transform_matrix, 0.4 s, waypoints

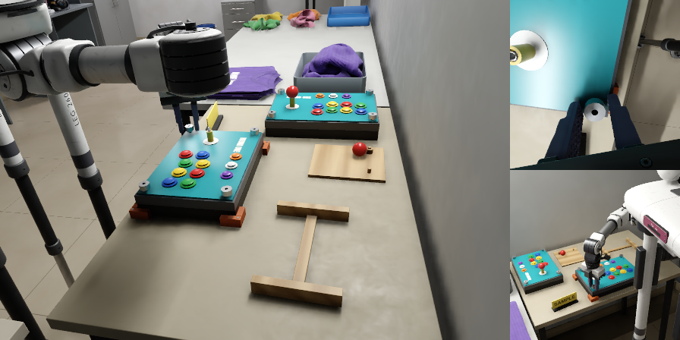R 387 276 71, 1 -1 -100, -87 -50 0, 29. Base. Camera 881 -501 480, -32 79 -52, 94 34 -7
matrix: 0.495 -0.869 0.009 0.387 -0.869 -0.495 -0.006 0.276 0.010 -0.004 -1.000 0.071; gripper: 0.029
base: 0.000 0.000 0.000

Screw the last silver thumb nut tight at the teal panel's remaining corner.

matrix: 0.494 -0.870 0.008 0.387 -0.870 -0.494 -0.006 0.275 0.009 -0.004 -1.000 0.071; gripper: 0.000
